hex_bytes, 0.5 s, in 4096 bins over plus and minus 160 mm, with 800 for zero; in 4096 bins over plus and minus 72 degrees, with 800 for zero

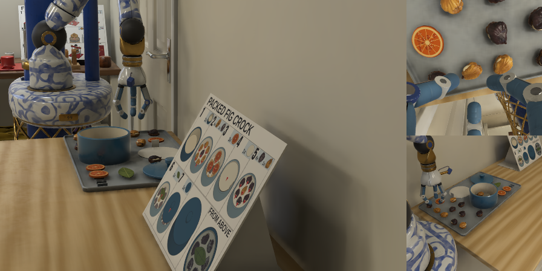R -210 463 2022, -1 100 0, -89 -1 46, 36, tips 0 -29 146, 22 13 146, -22 13 146. Base. Camera 1341, 0 25 97, 100 -1 0

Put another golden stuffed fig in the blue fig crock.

7F27E596B8047F97A8BC380081580981680E8017ED8137FE800800800
